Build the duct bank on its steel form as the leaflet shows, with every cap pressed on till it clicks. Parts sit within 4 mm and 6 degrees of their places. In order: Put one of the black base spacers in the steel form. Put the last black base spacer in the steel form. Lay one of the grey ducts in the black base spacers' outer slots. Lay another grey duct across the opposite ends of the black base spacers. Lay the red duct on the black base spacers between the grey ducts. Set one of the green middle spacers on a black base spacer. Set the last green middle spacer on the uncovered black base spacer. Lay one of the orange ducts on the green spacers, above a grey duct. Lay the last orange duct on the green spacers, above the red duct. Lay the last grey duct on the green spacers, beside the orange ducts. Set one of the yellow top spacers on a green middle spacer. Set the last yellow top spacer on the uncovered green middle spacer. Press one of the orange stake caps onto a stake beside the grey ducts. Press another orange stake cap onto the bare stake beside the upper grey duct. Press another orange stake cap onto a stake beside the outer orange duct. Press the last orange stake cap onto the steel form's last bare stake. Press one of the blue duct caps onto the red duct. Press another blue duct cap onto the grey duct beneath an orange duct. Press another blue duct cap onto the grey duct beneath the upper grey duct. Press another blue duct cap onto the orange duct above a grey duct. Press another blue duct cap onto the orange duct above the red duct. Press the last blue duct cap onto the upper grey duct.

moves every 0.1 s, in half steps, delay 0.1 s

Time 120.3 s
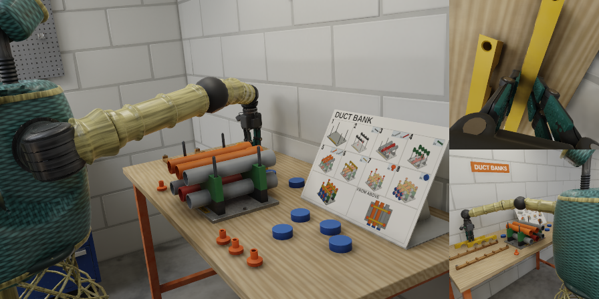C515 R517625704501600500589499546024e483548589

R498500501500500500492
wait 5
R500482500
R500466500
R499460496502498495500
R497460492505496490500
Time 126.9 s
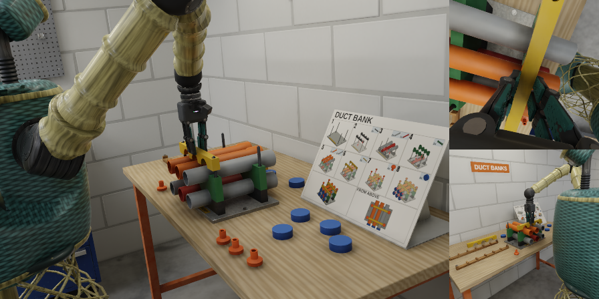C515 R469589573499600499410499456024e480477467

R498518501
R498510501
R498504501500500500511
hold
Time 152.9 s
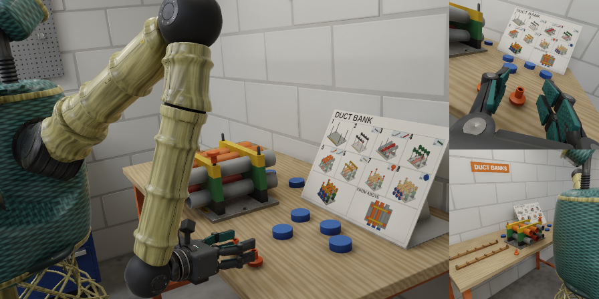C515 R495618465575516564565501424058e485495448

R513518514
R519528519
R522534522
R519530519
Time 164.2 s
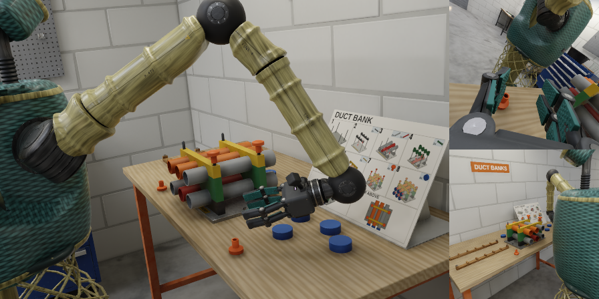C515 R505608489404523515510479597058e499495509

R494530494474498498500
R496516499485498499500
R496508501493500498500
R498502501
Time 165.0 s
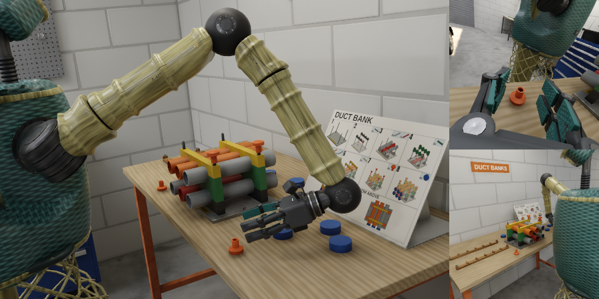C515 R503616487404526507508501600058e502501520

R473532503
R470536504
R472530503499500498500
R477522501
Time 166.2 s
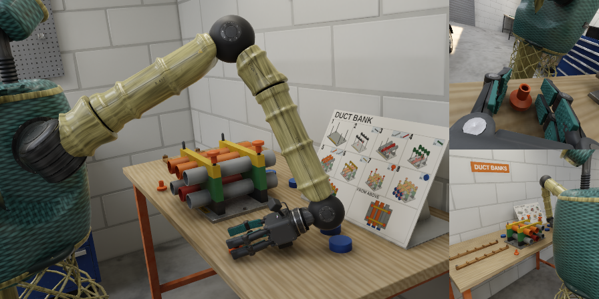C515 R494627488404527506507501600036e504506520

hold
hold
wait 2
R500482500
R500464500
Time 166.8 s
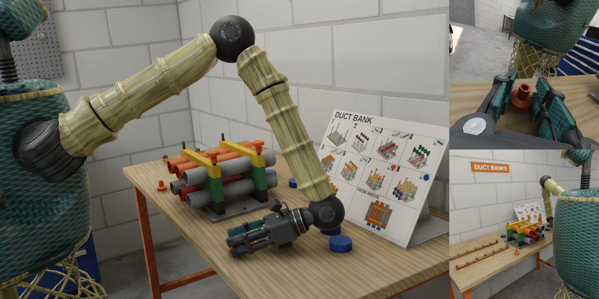C515 R494626488404527506507501600036e503505520

R493450504
R486440509e472454516
R474418517e455432524
R464394525e437410526
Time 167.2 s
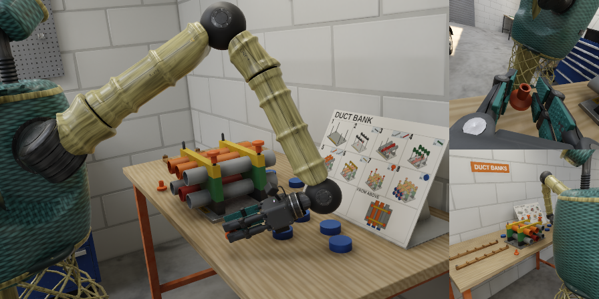C515 R491612490404527507507501600036e496493523

R457376529e422400525
R455370530e414400525
R454374533e407406525
R448378535e400410528
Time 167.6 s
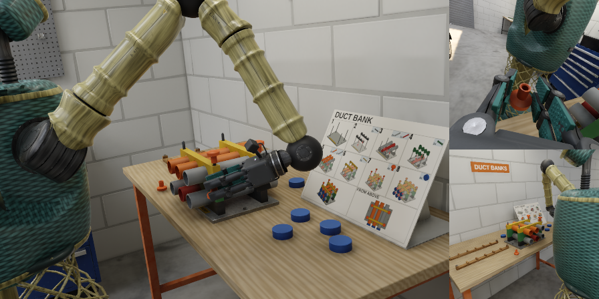C515 R482585496404528507507501600036e477471529

R438390542
R428406548
R429438547
R440466542
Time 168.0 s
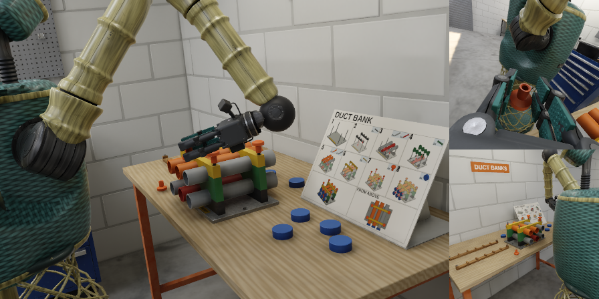C515 R467565506404528506507501600036e455455536

R458484531
R473494520
R488498508
R497500503
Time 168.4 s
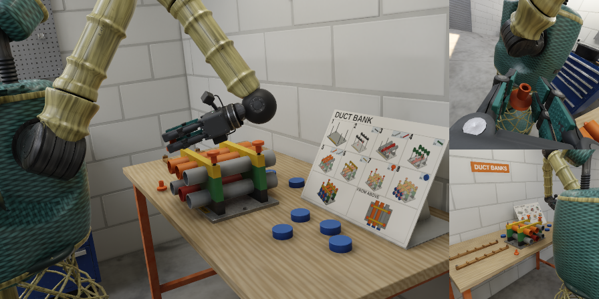C515 R460563511404527507507501600036e449453539

hold
hold
B500500501
B500500507
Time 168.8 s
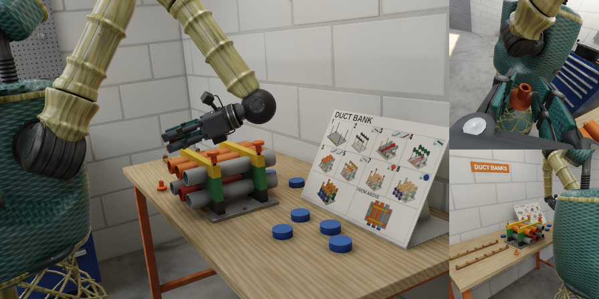C515 R460563511404527507507501600036e449453539

B500500519
B500500532
R499498504 B500500544
B499500554
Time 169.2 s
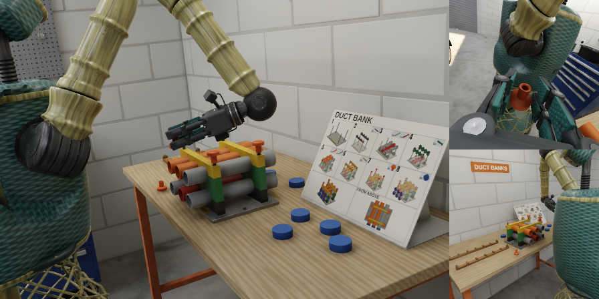C515 R462563522404527498498501600036e448453549

R499500503 B499500563
R499500503 B499500569
B499500573
B499500574
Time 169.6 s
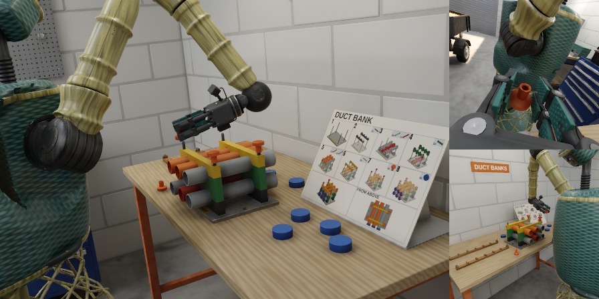C515 R462563547406527478478501597036e442453571

B499500573
B500500570
B500500564
B499500555
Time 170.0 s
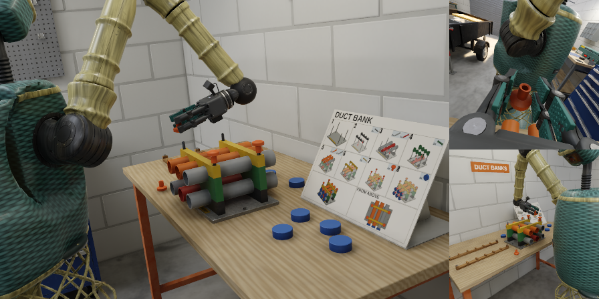C515 R457563570412527461459501591036e435453587

B499500546
B500500535
B500500522
R501500497 B500500509
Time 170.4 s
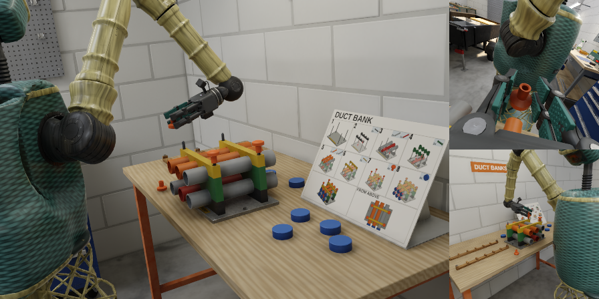C515 R451563586418527449448501585036e425453601

hold
hold
hold
hold
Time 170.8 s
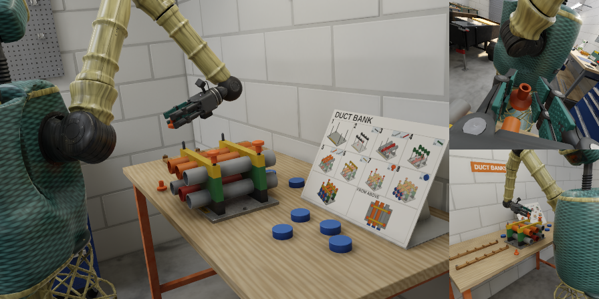C515 R451563585418527449448501585036e426453602

Re510494486
Re527486461
Re540482444
Re544482438
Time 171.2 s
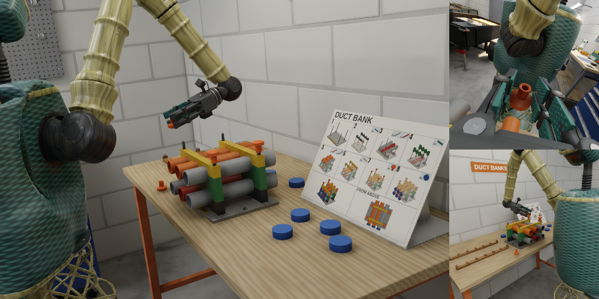C515 R451563585418527449447501585036e431450594

Re546484438
Re546488438
Re546490438
R500498500500502500500e548494437
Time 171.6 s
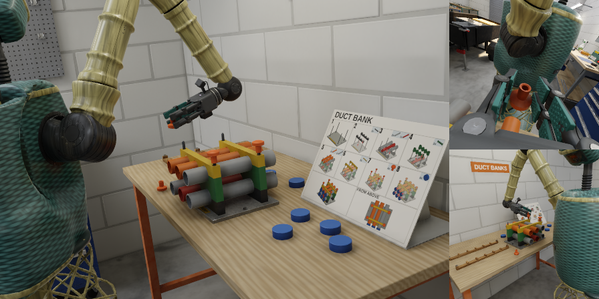C515 R452563585418527449447501585036e441447581

Re548496437
Re548500437
R501500502498500494500e526500459
R504500507495500487500
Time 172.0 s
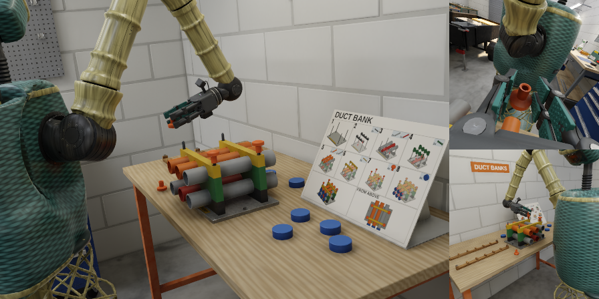C515 R452563585419528449448502585036e449447569

R510500518489496474500
R517500524479494458500
R523500530475494445500
R524502532474494441500
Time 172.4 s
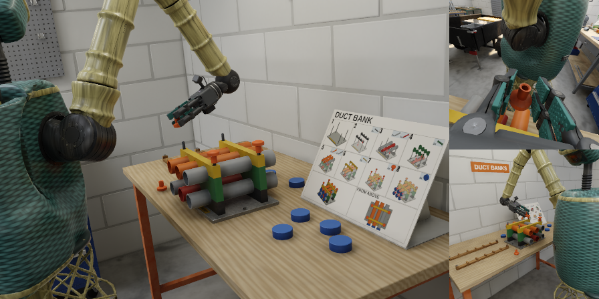C515 R456563590430542442449529581036e434445581

R526502531476494441500
R526500533475494439500
R526500533475494439500
R524500534477494438500
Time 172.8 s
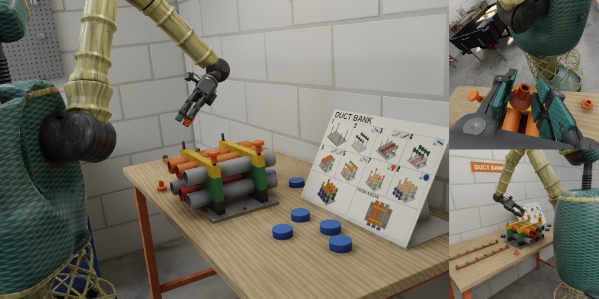C515 R462564597456556430468563570036e408448600

R524500534477494438500e396540572
R526500533475494439500e431528545
R526500533477496438500e465516522
R528500533477496438500e482512517
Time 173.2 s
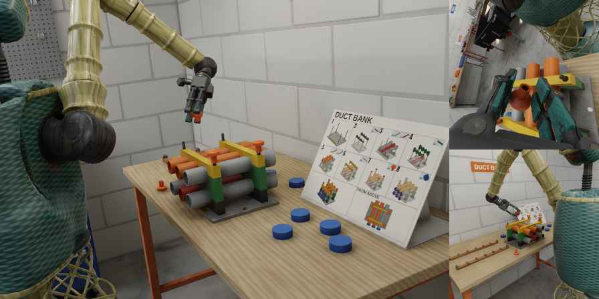C515 R467564605486555418500583556036e392455611

R526502531479494438500e490514520
R526506531479494438500e496520525
R527508531481494439500e502524531
R531512528481492439500e508528535
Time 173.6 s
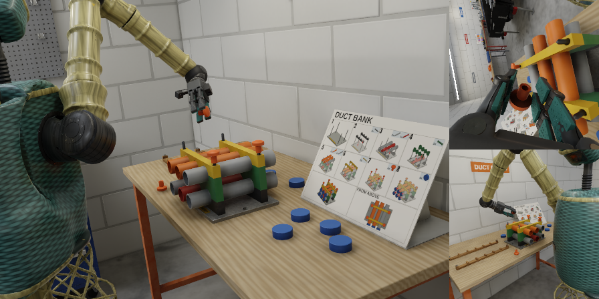C515 R474565612513541410538582543036e391459616

R527516524482490436500e511530539
R527522523486490435500e516536541
R526524521489488436500e521538543
R525526517489484438500e526540544
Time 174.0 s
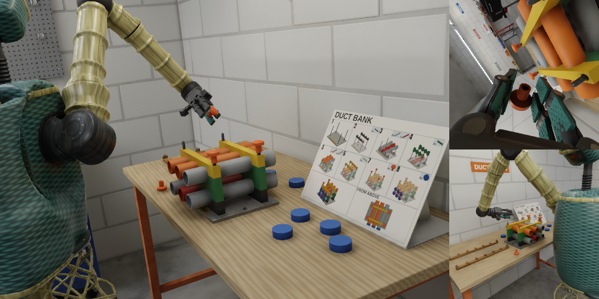C515 R480569617535518408570560539036e395467625

R523530513489482438500e530544545
R520532508492480439500e536550545
R519534506495478441500e533554546
R518532504496476444500e500568555
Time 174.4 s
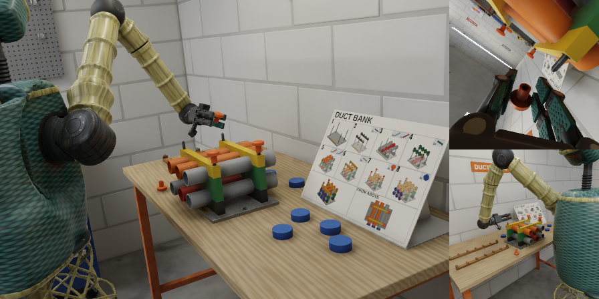C515 R485576619552492415584526548036e402477635

R513528502497478453500e469576559
R507522502497480461500e462570551
R504514501499486473500e479546532
R504510499501492485500e501522515
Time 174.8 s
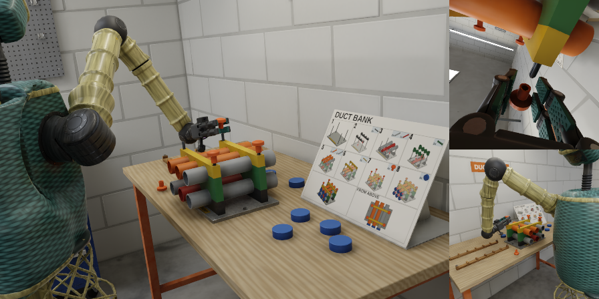C515 R487581620558473423580503560036e397492646

R504504499499496492500e510506505
hold
hold
R498500501
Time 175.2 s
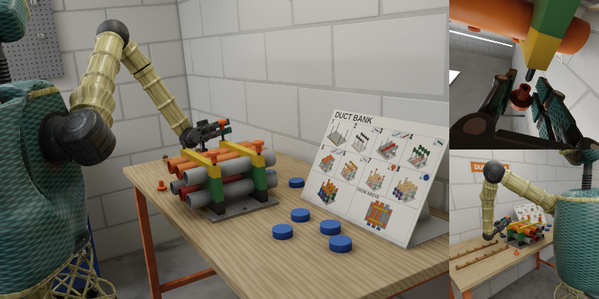C515 R488582620559471424579500561036e398493646

R498508501500498500500
R498518501
R498522501
R500520500
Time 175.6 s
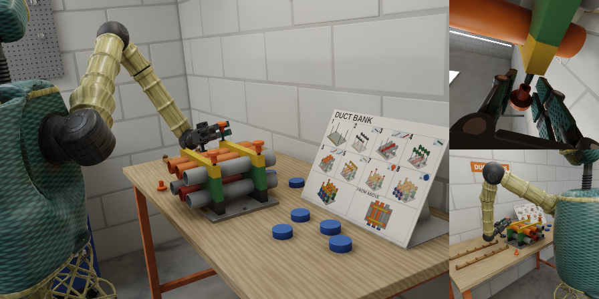C515 R487584620559471425578500562036e398494648

R499522498
R497524499e511516509
R498522501e513516508
R500520500
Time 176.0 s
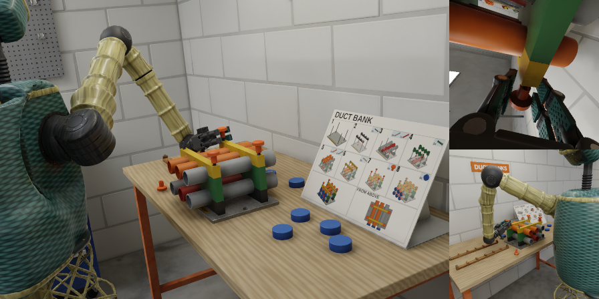C515 R488589620559471425578500562036e400499650

R498518501
R499522503
R498522501
hold
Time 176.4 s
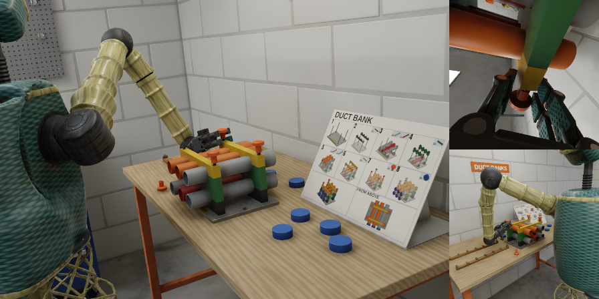C515 R488590620559469425578500562036e400501651

hold
hold
R497508503
R497500503
R496498501
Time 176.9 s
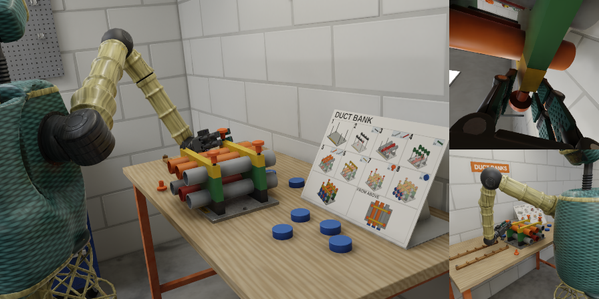C515 R488590620559470425578500562036e400500651

R496496501
hold
R497494503
hold
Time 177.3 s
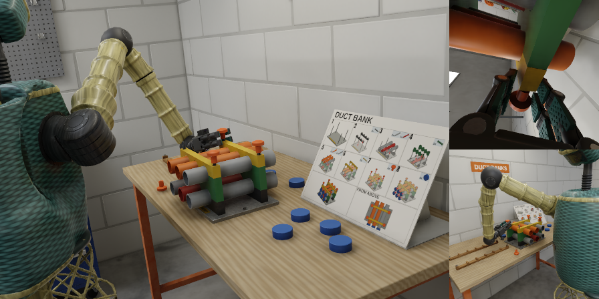C515 R488590620560471425578500562036e400499650

hold
R498496501
R498498501497498497519e503506503
hold
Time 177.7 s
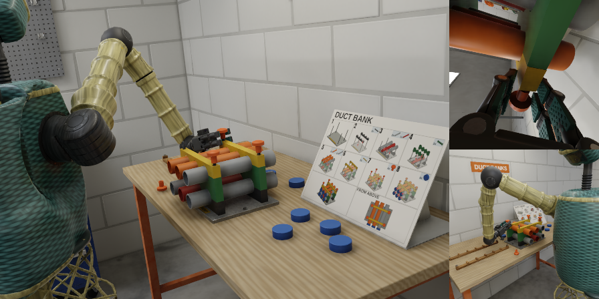C515 R488590620560471425578500562037e400499650

hold
R501500497
R498500501
R487498513
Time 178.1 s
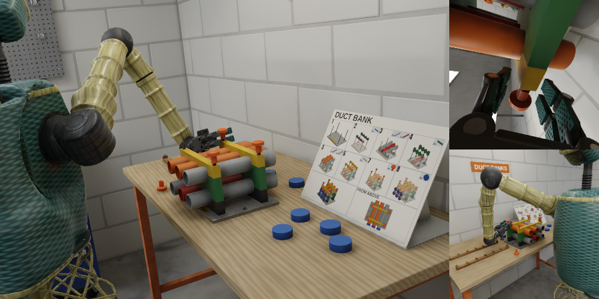C515 R488590620560470426578500563055e400500651

R477496527
R474496534
R474496534500502500500e487498498
R478496522496506508500
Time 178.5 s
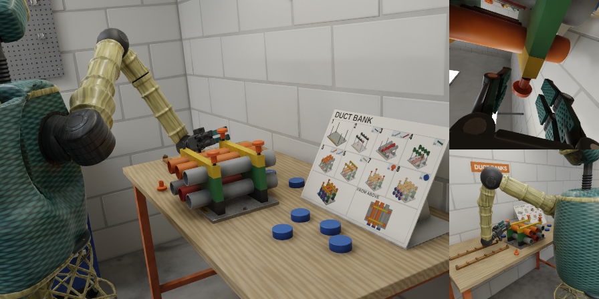C515 R482589627560470426578500562055e396500651

R480500509491512518500
R473500503485518530500
R466500505479526543500e542468481
R460502507478528552500e557464476
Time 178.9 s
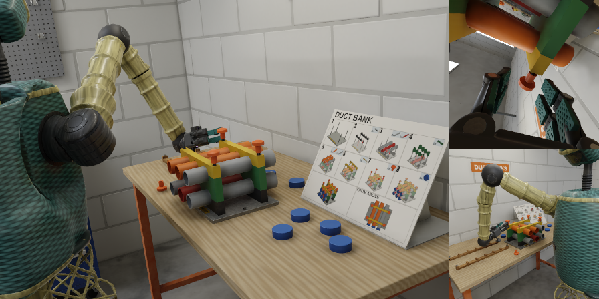C515 R477589628556474422583519553055e398497649

R460502507479530556500e561466475
R458502506478528558500e561472475
R458500508480528558503e537480483
R458502508480526560500e499488492
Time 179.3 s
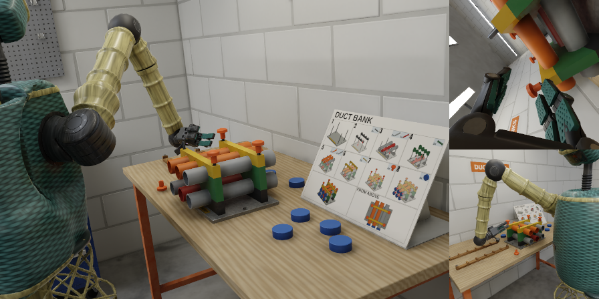C515 R467590630547484413571565526057e411488643

R457502510483524561500e502490493
R456500513485522560500e503488490
R458500514487522561500e515486489
R457502517488520563500e509490490
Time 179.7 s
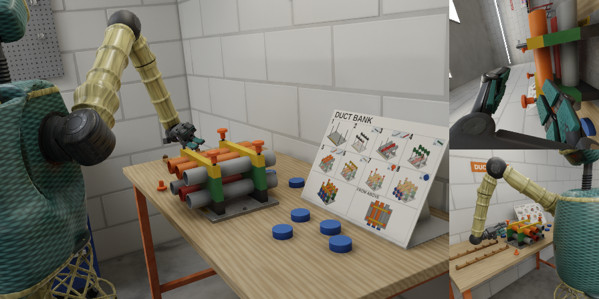C515 R458590633537492407536593507058e412486641

R458500519490518563500e500490494
R458500519492516564500e509490490
R462498517492516564500e516488490
R468498517494514563500e520492489
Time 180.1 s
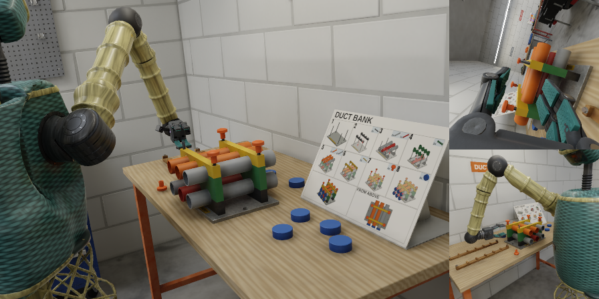C515 R449591637526501403488599498058e414483639

R469504515497512560500e518494492
R468522498500510561500e528500495
R468540481500508563500
R470550474501508565500
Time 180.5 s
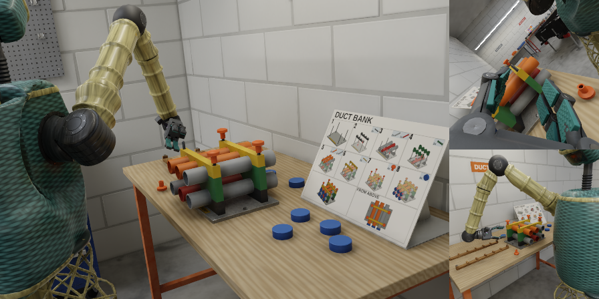C515 R442595637516510402444583499058e421483637

R470554474504508566500
R467552477506504568500e607526480
R463550479508504567500e609532478
R468548479509504563500e602536478
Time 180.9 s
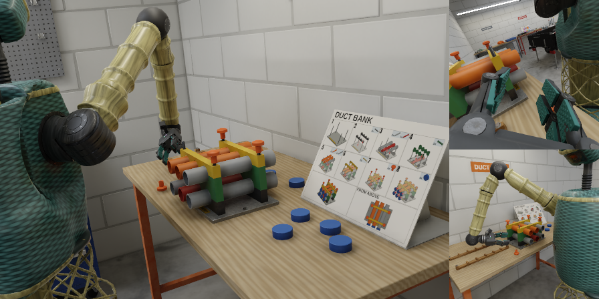C515 R434607632505519402411544504058e444489633

R472544480509502558500e592538477
R476536485510500549500e577534478
R481528487508500537500
R487520492507500525500
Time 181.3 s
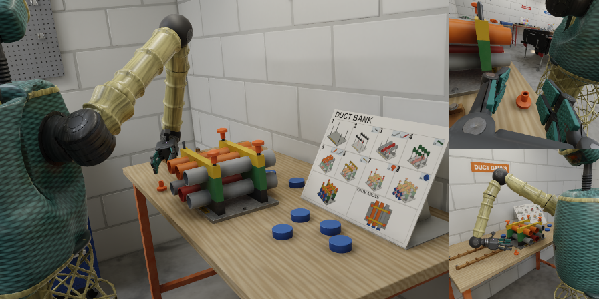C515 R429615628496525403401508506058e460496630

R492512496503502516500
hold
R497502499501500502500
R498500501
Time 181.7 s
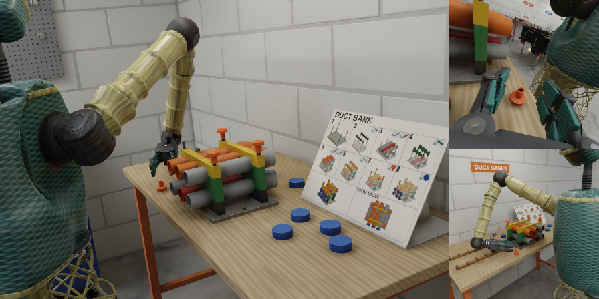C515 R428617628494526404400500507058e463498629

hold
R499500498
R499510490
R500520481
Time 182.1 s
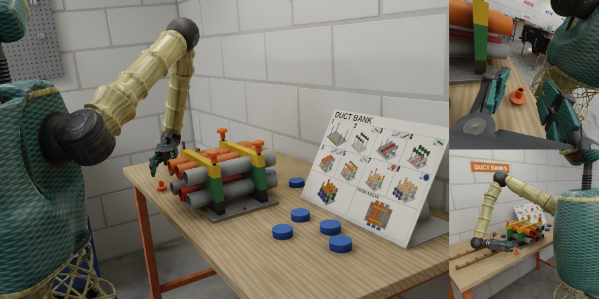C515 R428617627494526404400500506058e463499629

R500530475
R497536473
R496530476
R499522479e509512501
